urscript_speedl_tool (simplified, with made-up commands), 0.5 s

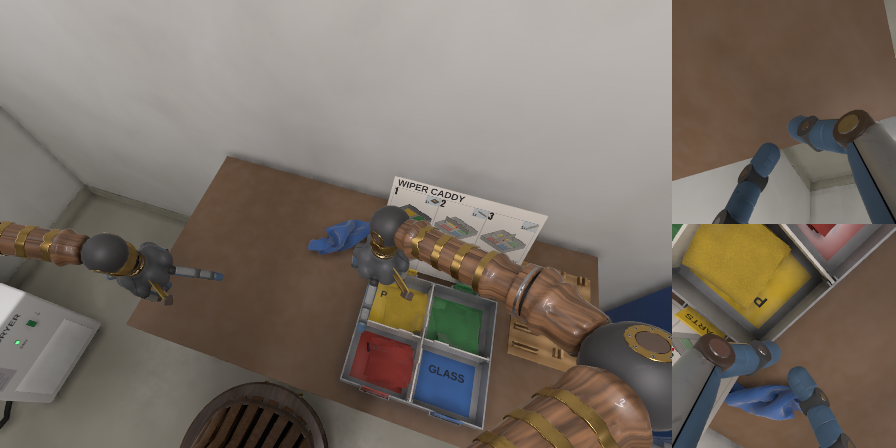R 109 900 331, 0 100 0, -95 0 31, 16, tips 0 -18 179, 146 0 158, 0 18 179, -144 0 159. L -460 933 338, -1 98 18, 0 18 -98, 18, tips 0 19 179, 146 0 157, 0 -19 179, -146 0 157. Base. Camera 1090, 0 88 48, 100 0 0

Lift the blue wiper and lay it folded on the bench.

right: speedl(in_tool([-0.020, 0.050, 0.017, 0.00, 0.01, 0.37]), a=5)
right: rq_move(195)
right: set_thumb([0.000, -0.029, 0.001])
right: set_index([0.000, 0.000, 0.000])
right: set_middle([0.000, 0.030, 0.000])
right: set_ring([0.000, 0.000, 0.000])
left: speedl(in_tool([0.000, 0.000, 0.000, 0.00, 0.00, 0.00]), a=5)
left: rq_move(231)
left: set_thumb([0.000, 0.000, 0.000])
left: set_index([0.000, 0.000, 0.000])
left: set_middle([0.000, 0.000, 0.000])
left: set_ring([0.000, 0.000, 0.000])
set_base([0.000, 0.000, 0.000])
